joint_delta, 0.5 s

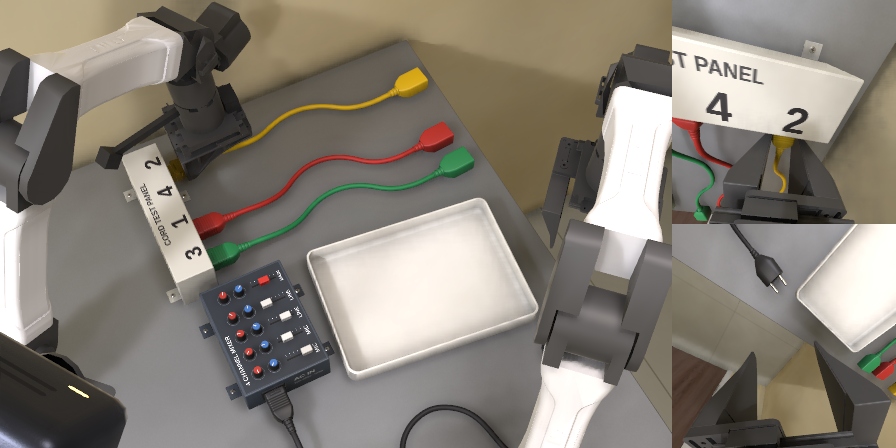R joints 1 26 73 81 89 -1, 400 -292 118, -1 2 -100, -3 100 2, 75. L joints 13 25 95 57 88 -32, 407 240 28, 5 -5 -100, 70 71 0, 25. Camera -198 -225 1120, 46 19 -87, 33 -94 -3

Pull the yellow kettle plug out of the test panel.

L498503496502499510490
